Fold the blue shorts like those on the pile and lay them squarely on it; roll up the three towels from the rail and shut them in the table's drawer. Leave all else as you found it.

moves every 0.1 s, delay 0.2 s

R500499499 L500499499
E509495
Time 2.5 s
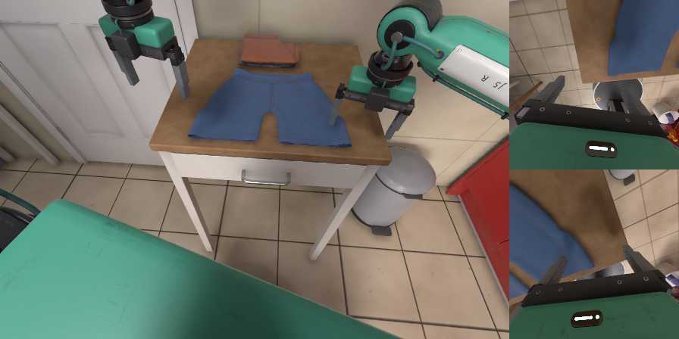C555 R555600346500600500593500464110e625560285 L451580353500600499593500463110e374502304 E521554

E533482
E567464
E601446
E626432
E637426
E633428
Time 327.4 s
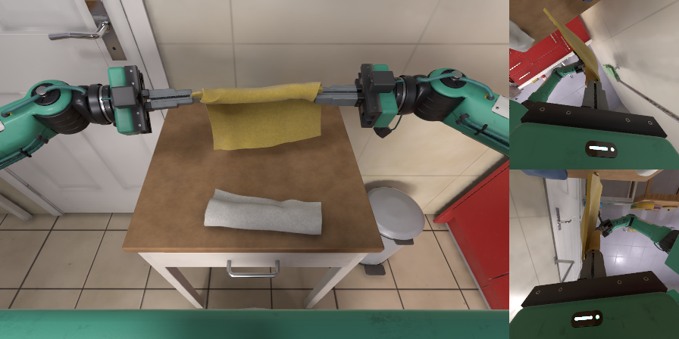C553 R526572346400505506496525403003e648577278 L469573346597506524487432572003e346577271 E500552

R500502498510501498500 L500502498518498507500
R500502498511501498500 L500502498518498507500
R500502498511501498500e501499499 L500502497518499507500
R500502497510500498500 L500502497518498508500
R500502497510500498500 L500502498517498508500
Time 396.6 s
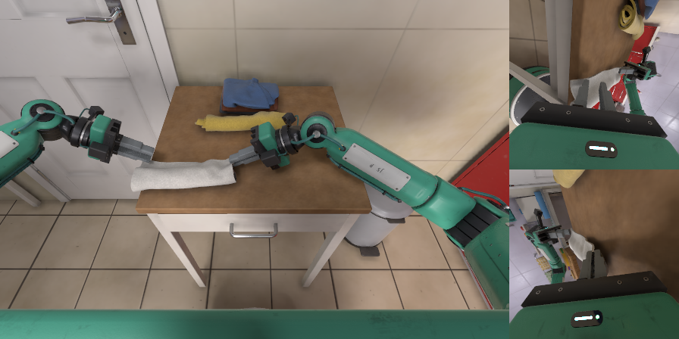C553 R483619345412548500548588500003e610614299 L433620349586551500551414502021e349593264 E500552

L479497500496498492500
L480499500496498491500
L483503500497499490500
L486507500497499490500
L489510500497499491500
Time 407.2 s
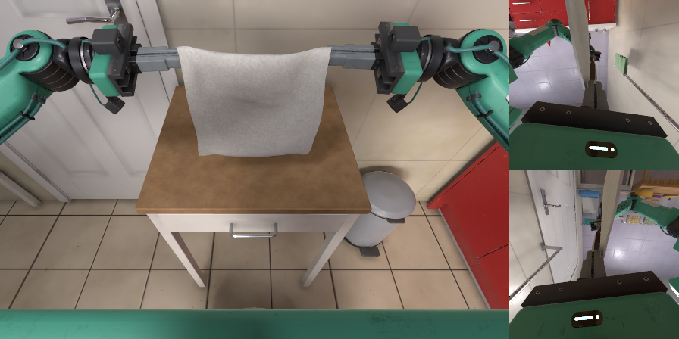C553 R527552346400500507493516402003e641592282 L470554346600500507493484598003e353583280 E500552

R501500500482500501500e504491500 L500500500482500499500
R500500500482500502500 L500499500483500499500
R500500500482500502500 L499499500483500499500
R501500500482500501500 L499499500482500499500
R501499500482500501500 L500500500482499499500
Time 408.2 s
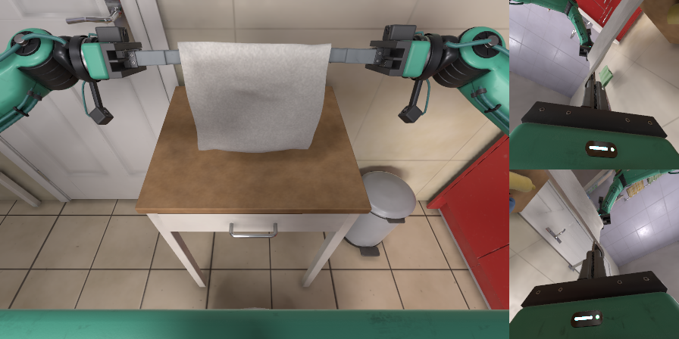C553 R527553347400500507494456411003e644585281 L470555347600500508493544589003e351578280 E500552

R501500501482501501500 L500500500482500498500
R501500501482500501500 L500500500482500498500
R500500500482500502500 L499500501482499499500
R500501500482500502500 L499500501481499499500
R500501500481501501500 L500501500481500499500
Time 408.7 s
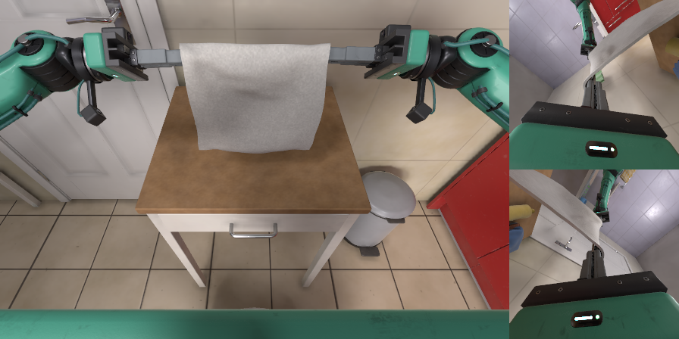C553 R527554348400500507495426432003e645581281 L470555348600500508495573568003e350574280 E500552

R501500501481501501500 L500501501482500499500
R501500501482501501500 L499501501482499499500
R500501501482500502500e502491501 L499501501482499499500
R500501501482500502500 L500501501482499499500e499492501
R501501501481501502500 L500501501481499498500
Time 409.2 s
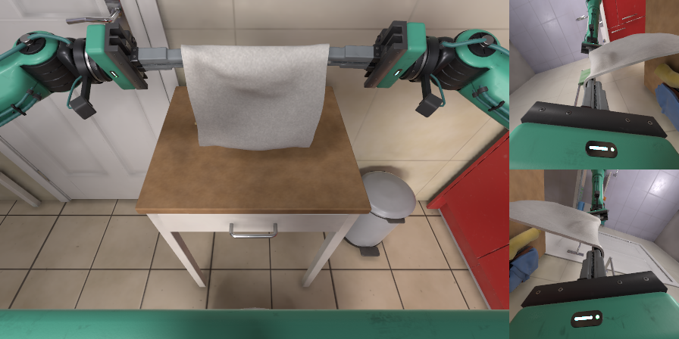C553 R527554349400500508496410458003e646579281 L470556349600500509496590543003e350572280 E500552

R501501501481501501500 L500501501481499498500
R500501501481501501500 L500501501481500498500
R500501501482501502500 L499501501481500499500
R500502501482501502500 L499501501482499499500
R501501501481501502500 L500501501482499499500
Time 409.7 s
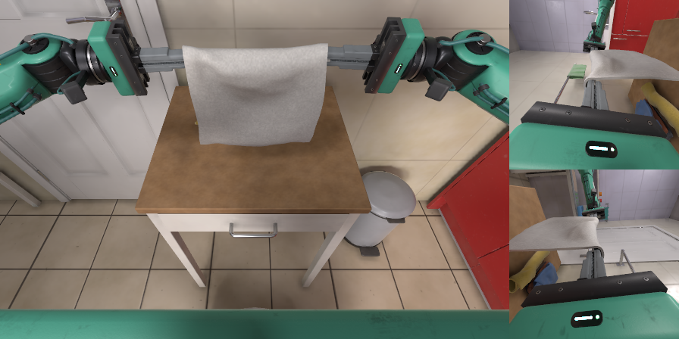C553 R527555350400501509499400491003e647574281 L470557350600500510499600509003e349569280 E500552

R501501501482501502500 L500501501483499498500
R501501500489500501500 L500501501489499499500
R500500500496500500500
L499499499499500500500
hold
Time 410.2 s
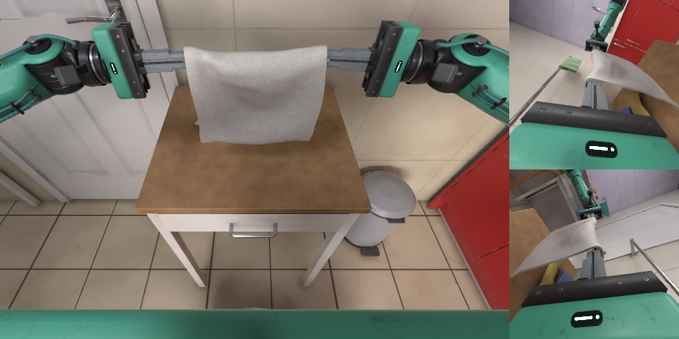C553 R527556351400500510501402517003e648572281 L470558351599500511502599483003e349566280 E500552

hold
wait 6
R501500499492500501500 L500500499492500499500
R501502500484500502500 L500502500484500498500
R501503501480501503500 L500502501480500498500
R500502501480501502500 L499502501480500498500
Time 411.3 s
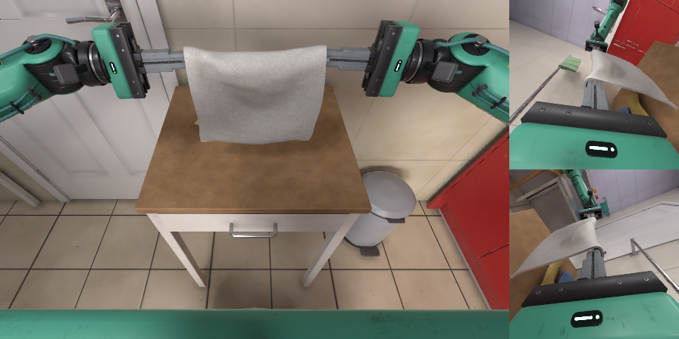C553 R527556351400501510502402521003e648572281 L470558351599500511502598479003e349566280 E500552

R500502501480500502500 L499502501480499498500
R500502501480500502500 L499502501480499498500e499492500
R500502501480501502500 L500503501480499498500
R501501501480501503500 L500502501481499498500
R501503500480501503500 L500502501481499498500
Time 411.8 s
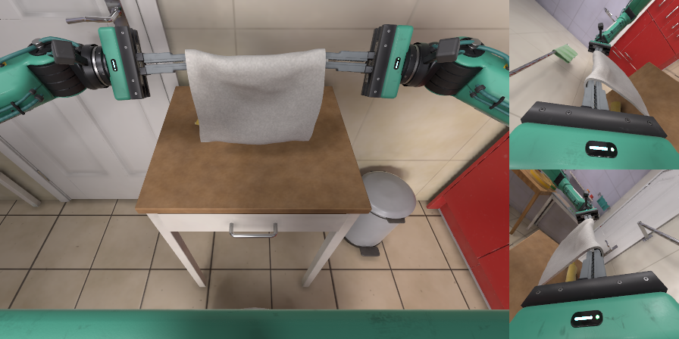C553 R527558352401500510505416555003e648570281 L470560352599500512506584446003e349564280 E500552

R500503501481501502500 L499502501481500498500
R500502501481501502500 L499503501480499498500
R500501501481501503500 L500502501480499498500
R501502500481501503500 L500502500481499498500
R501502500481501503500 L500502500481499497500
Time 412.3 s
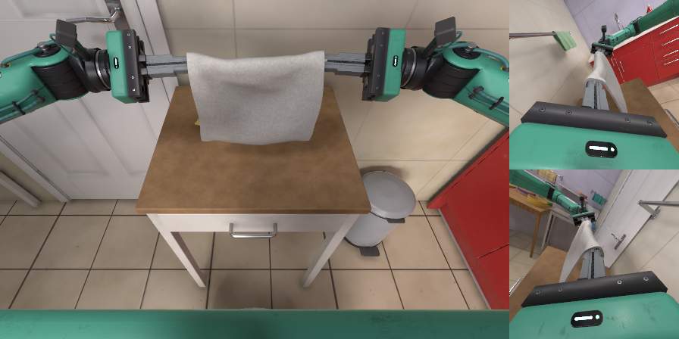C553 R527560353401500512510444582003e648567281 L470562353599500513511556418003e349561281 E500552

R500502500481501503500 L500502501481498497500
R500502501481502503500 L500501501481498497500
R500502501481502503500 L499502500481499498500
R500502501482502503500 L499502500482499497500
R500502500482501503500 L500502501482498497500
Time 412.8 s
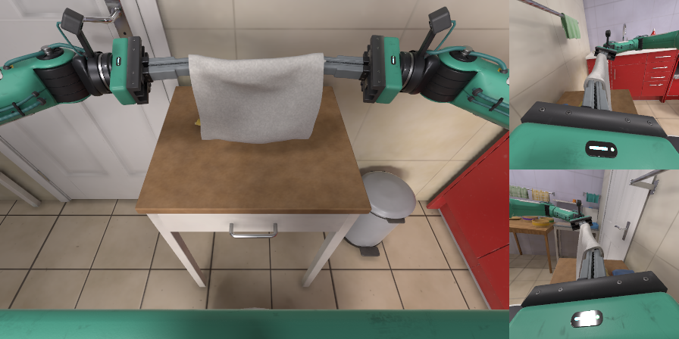C553 R527562354401500515515476596003e649565281 L470563354599500516515524404003e349559281 E500552

R501502500481502503500 L500502501481498497500
R501502501481502503500 L500502500481498497500
R500502500482503504500 L500502500482497497500
R499502500482504504500 L500502501482496496500
R500502500482505504500 L500502501482495496500
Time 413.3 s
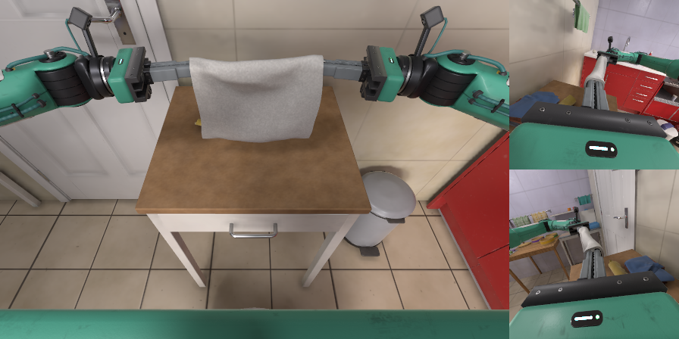C553 R527563355402500518518510598003e649563280 L470565355598500519519490402003e348557280 E500552

R500502501482506504500 L500502500482494496500
R500502500483507505500 L500502500483493495500
R500502500483508505500 L500502500483492495500
R500502501483508506500 L500502500483492494500
R500502501483508506500 L500502501483492494500
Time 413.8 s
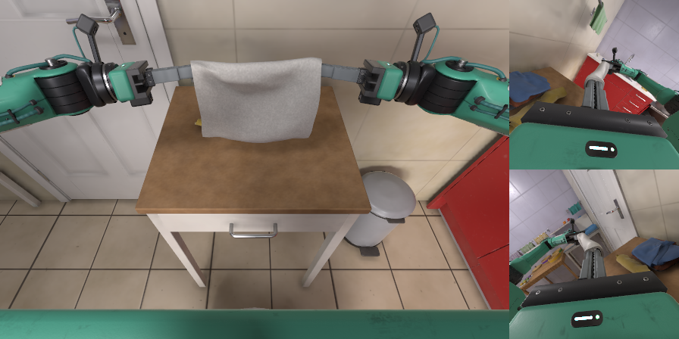C553 R527564356404500527525539589003e650561279 L470566356596500528526461412003e348556279 E500552

R500503500483508507500 L500502501483492493500
R500502500484508507500 L500502501483492493500
R500502500484508508500 L500502500484492493500
R500501501484508508500 L500501500484492492500
R500501501484508509500 L500501500484492491500
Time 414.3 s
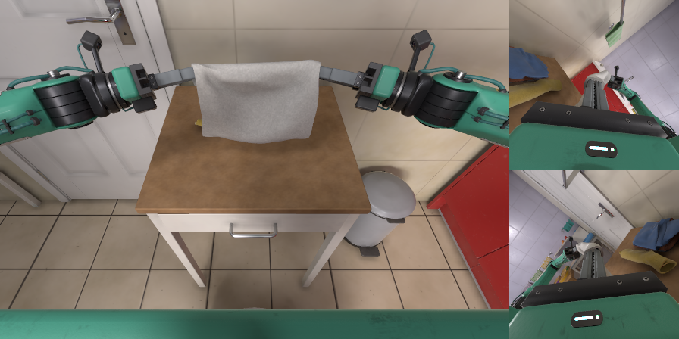C553 R527566357409500541530567568003e651562277 L470568357591500542531433432003e347559277 E500552

R500501501484507509500 L499501501484493491500
R500501500484507510500 L500501501484494490500
R501501500484506510500 L500501501485494490500
R501501500484506510500 L500501500485494489500
R500500501485506511500 L500500500485494489500
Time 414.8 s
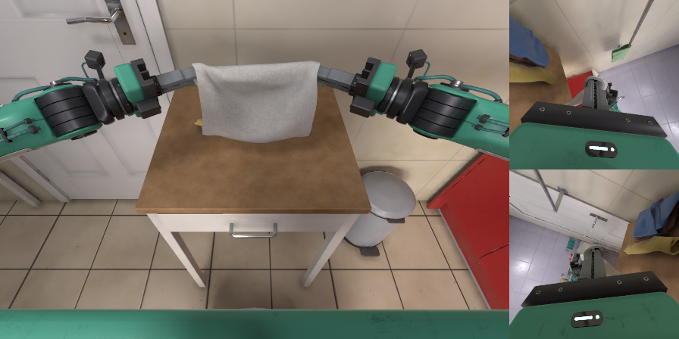C553 R526567358415500553525588541003e651568276 L470569357585500553526412459003e347569276 E500552

R500501501486506511500 L500500501485494489500
R500501501486506512500 L500501501485495489500
R500500501486506512500 L500500501486495488500
R500501501485505512500 L499500501486495488500
R500501501486505512500 L500500501486495488500
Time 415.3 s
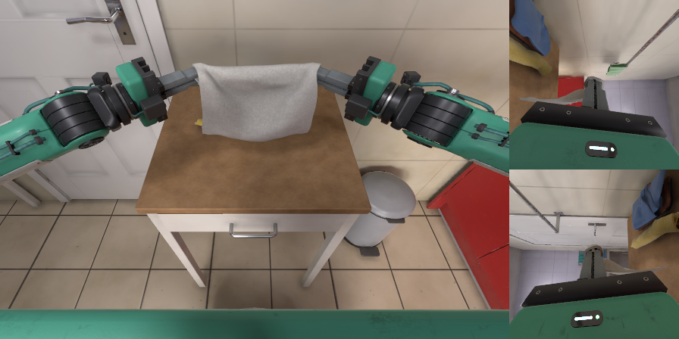C553 R526568358421500561510599513003e649578276 L470570358579500562510401487003e350584275 E500552

R500500501486505513500 L500500501486495487500
R500500501486506513500 L500500501486495487500
R500500501487505513500e488528501 L500500501486495487500
R500500500488505512500e485533500 L500500501488495487500
R501500500492503508500 L500500500492496492500
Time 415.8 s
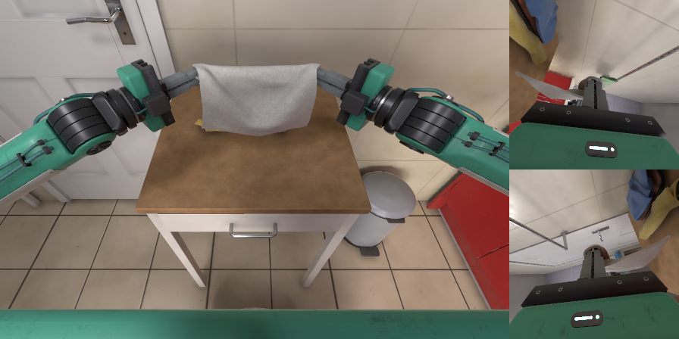C553 R526569360427500568487598487003e645590276 L470570359573500569488402513003e355598275 E500552

L500499499497498497500
hold
hold
hold
hold
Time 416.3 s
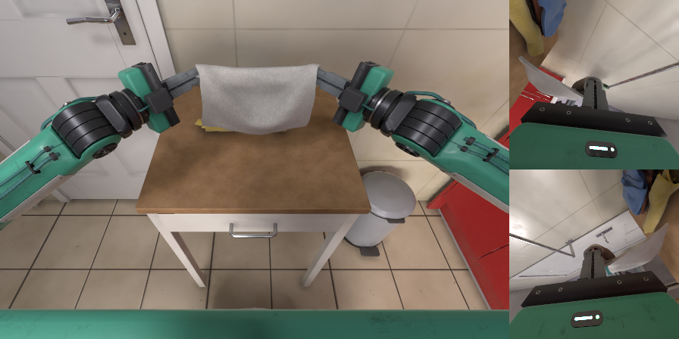C553 R527569360430500571476594476003e642598276 L470571360569500573475406524003e360605275 E500552

hold
hold
hold
R500501498492500503500e497505502 L500502498493501497500
R500504498485498505500 L500505497485503495500
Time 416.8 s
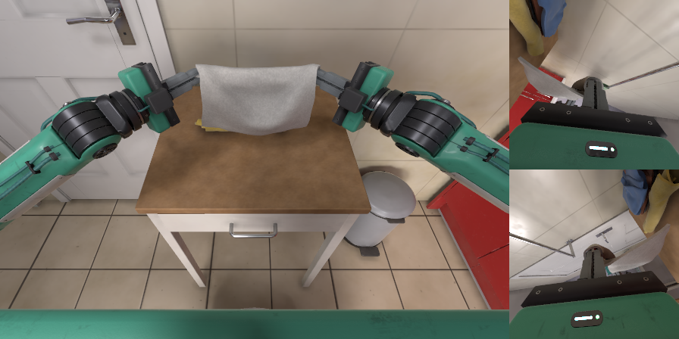C553 R526569360430500571476594476003e642598276 L470571360569500572475406523003e360605275 E500552

R500506497482497506500 L499506497481503495500
R501505497482497506500 L499505498481503495500e491479505
R500505497482497505500 L500505498483504495500e492480504
R500506498483496505500 L500505497483504495500
R500506498484496505500 L499506497484504495500
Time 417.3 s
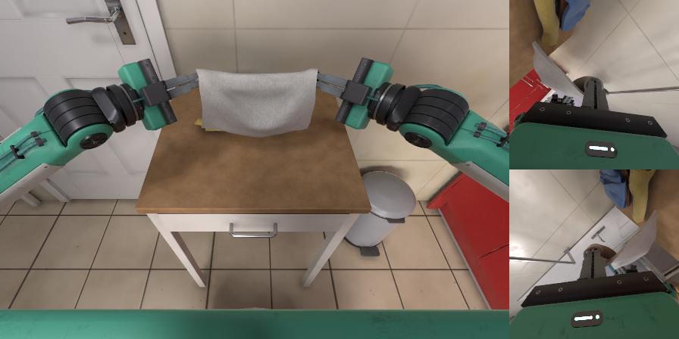C553 R526572359426514566469580448003e643593277 L470574359573514567469420551003e356597277 E500552

R500506497484495505500 L500506497484505496500
R501506497485494504500 L500506497485507496500
R501506497486492503500 L500507497486508497500
R500506497486491502500 L499506498487509498500
R500506496486490502500 L500506497486511498500
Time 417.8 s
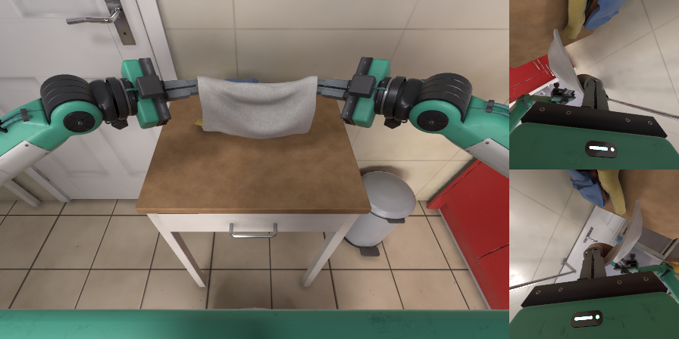C553 R527575359420524554469562428003e645588278 L470577358580524555469438572003e354592278 E500552

R500507496486489502500 L500506497486511498500
R500506497487490502500 L500506497487510498500
R500505497486492502500 L500505497487508499500
R500505497486494501500 L500505497486505499500
R500505497485497501500 L500505497485503499500
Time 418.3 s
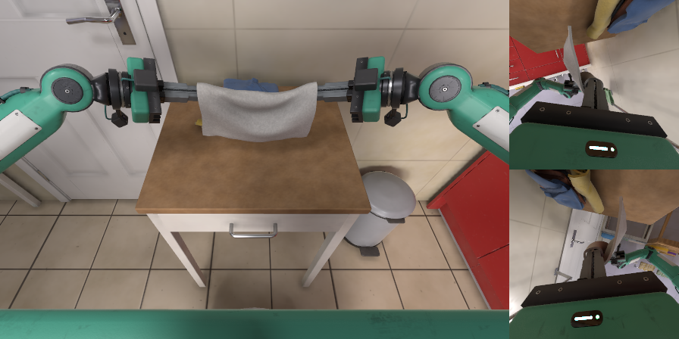C553 R527579357410532531483539409003e644587281 L470581357589532531483461590003e355591281 E500552

R500505497484499501500 L499505498484502499500
R500505498484500501500 L499505498484501499500
R500505498484500501500 L500505498483500499500
R500505498483501501500 L500505498483499500500e502495507
R500505498482502501500e498493506 L500505498483498500500e502494507
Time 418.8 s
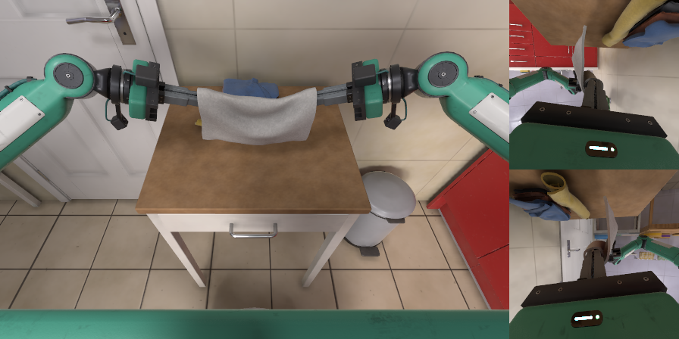C553 R527582357409537519485515402003e642587283 L470584356591537519485485598003e357591283 E500552

R500505499482503501500e499491506 L500505499483497500500
R501504499483504500500 L500505499483497500500
R501505498483505500500 L500505499482496500500
R500505498483505500500 L499505499483494500500
R500505499483506500500 L499506498483493500500
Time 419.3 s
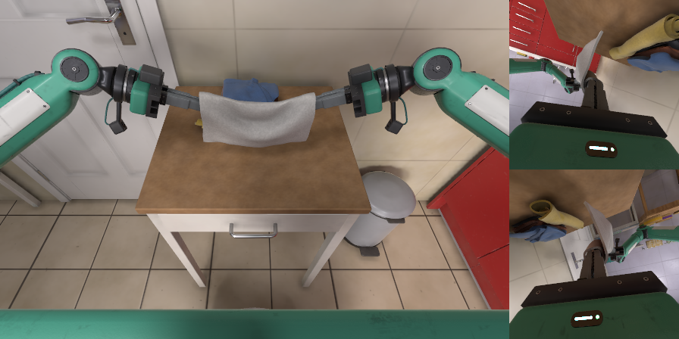C553 R527585356409541511481483403003e641585286 L470587356591541511481517597003e358589286 E500552

R500505499483507499500 L500505499483493501500
R500506499483508499500 L500505499483493501500
R500506499483508499500 L500506499483492501500
R500506499485507499500 L500506499485492501500
R499504499486506499500e503480504 L501505498486494501500e494475504
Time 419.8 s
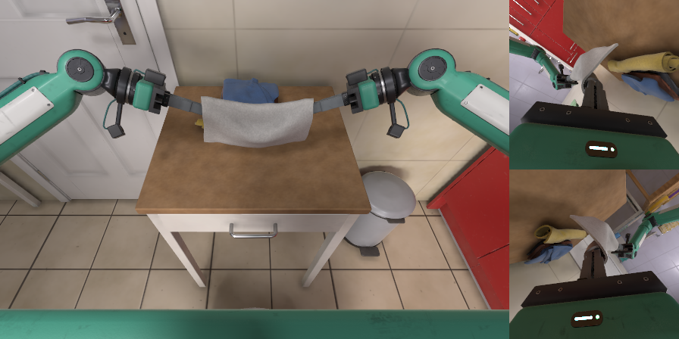C553 R527589356411545508468452418003e641582287 L470591356589545509468548582003e357586287 E500552

R499505498486507500500e507459504 L501504498486494500500e489449505
R501504499486507500500e507447504 L499504500486493500500e490439505
R501505499486508499500e503446505 L498505500486492501500e495441505
R501505500485509499500e500468505 L498507500485491502500e500442506
R501506499485508499500 L498507500485491502500
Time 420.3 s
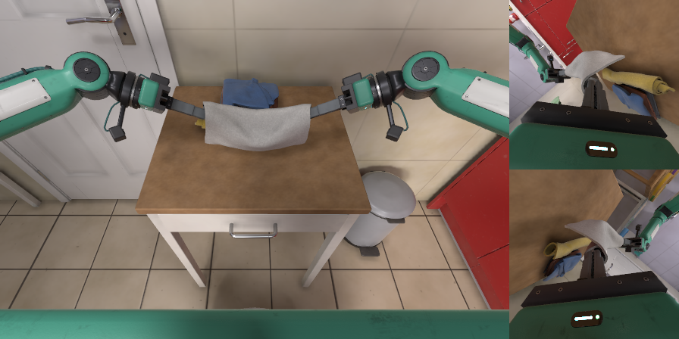C553 R526592356413548507459434437003e644563289 L471594356588548508459566563003e354564289 E500552

R501504499490506499500e494460506 L499504500491494501500
Re496477503 L499501499e503488503
L499500498499500500500
hold
hold
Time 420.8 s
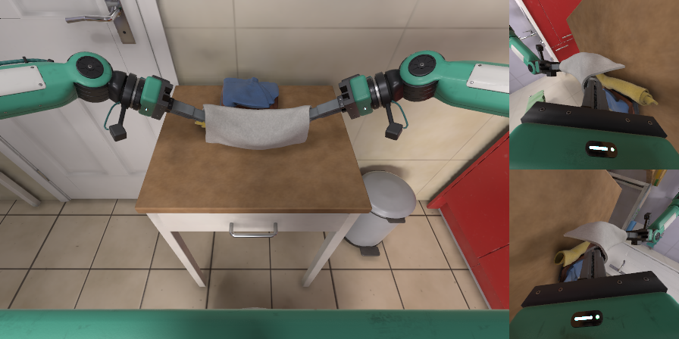C553 R527593356414550508453427451003e643548290 L470595356586550508453573549003e355550290 E500552

R500500499
hold
hold
hold
hold
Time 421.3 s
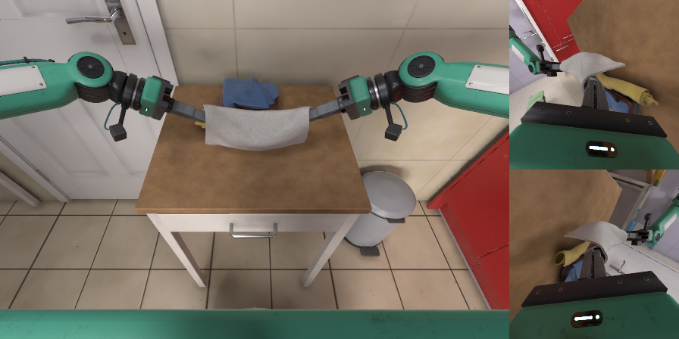C553 R527594356414550508453427451003e643549290 L470595356586550508453573549003e355549290 E500552

hold
hold
hold
hold
hold
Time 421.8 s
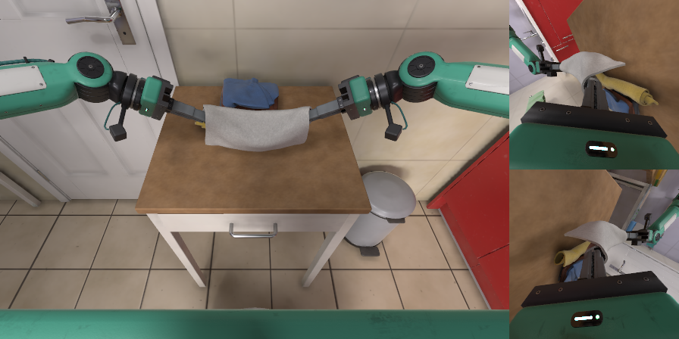C553 R527594356414550508453427451003e643549290 L470595356586550508453573549003e355549290 E500552

hold
R500501499499500500500 L500501499499499500500
R500503499498501500500 L500503499
R500507499497502499500 L500507499497498500500
R500511498496503499500e497497504 L500510499496497500500
R500514497495503500500e496495505 L500513498495497501500
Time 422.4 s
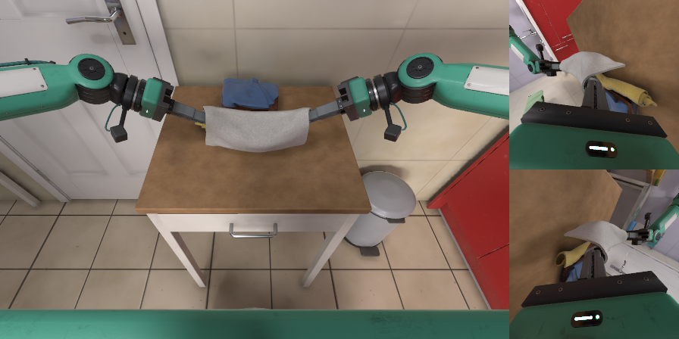C553 R527595356414550507452426453003e642549290 L470597356586550508452574547003e355550290 E500552

R500514497495503500500e496496505 L500515497495497501500
R500515496495503499500e497498504 L500515496495497501500
R500514495494503499500e496496504 L500514495494497500500
R500514493495503500500e497497503 L500513494495497500500
R500513492495503500500e497498503 L499513492495497501500
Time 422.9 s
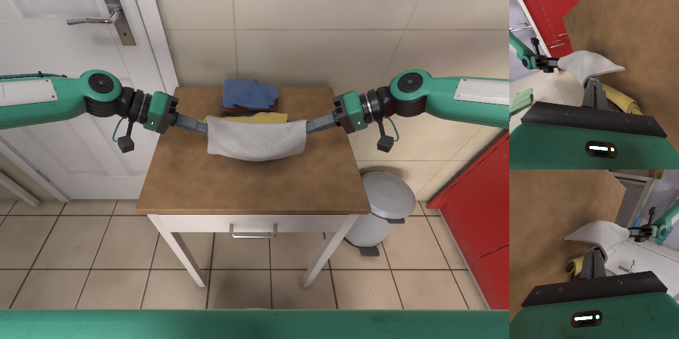C553 R527604355415552507449422463003e641547292 L470605354585552508449578537003e356548291 E500552

R500513489495503499500e498497502 L500513489496497501500
R500513488496503499500e499499501 L500513488496497500500
R500512487496503500500 L499513487496497500500
R500512487496502500500e499500501 L499512487496498501500
R500512487497502499500 L500512487497498501500
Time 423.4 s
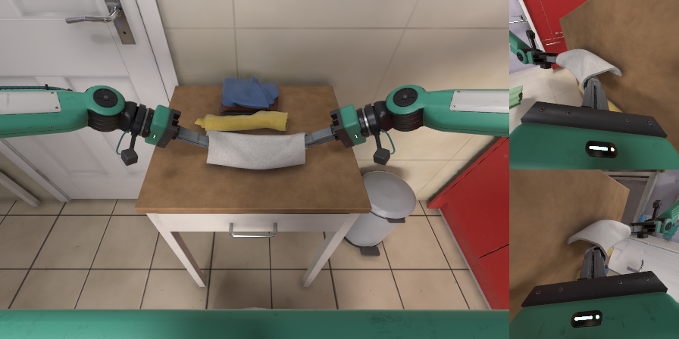C553 R527610350415553508447420471003e641545292 L470611350585552508448580529003e356547291 E500552

R500511487497502499500 L500512487497499501500
R500511486 L500511486497499500500
R500511485498501500500 L500511486498498500500
R500509486498501499500 L500510486498498501500
R500508488 L500508487
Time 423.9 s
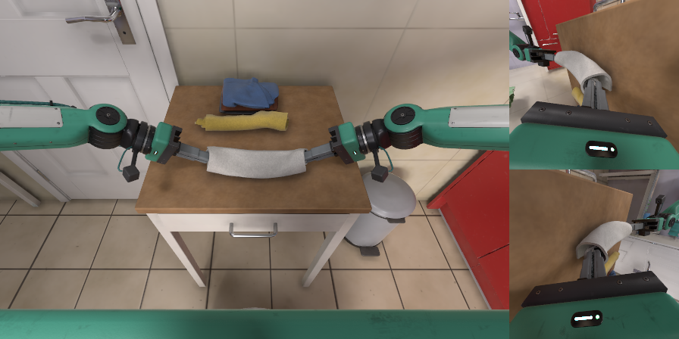C553 R527617343416554507446419477003e642546291 L470618343584554508446581523003e356547290 E500552

R500505491 L500505491
R500503493499500500500 L500503494
hold
hold
L500499499
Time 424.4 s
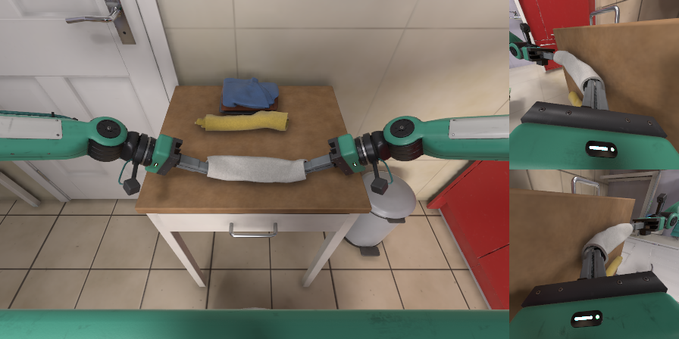C553 R527620339416555507445419478003e642546290 L470621339583555508445581521003e355546290 E500552

hold
R500500499500501500510
R500500499501500500507
hold
R501499499501499500500
hold
R502499499
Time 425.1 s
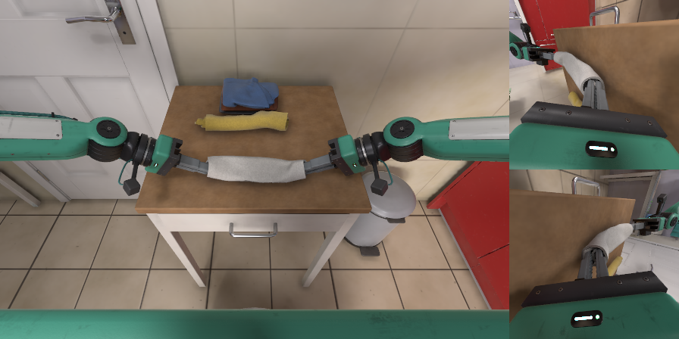C553 R527620339416554507446419477008e643547290 L470621339583555508445581521003e355546290 E500552

R504498499
R508497499e501497497
R511497498e505496493
R514495498e505498491
R515494498e509499487
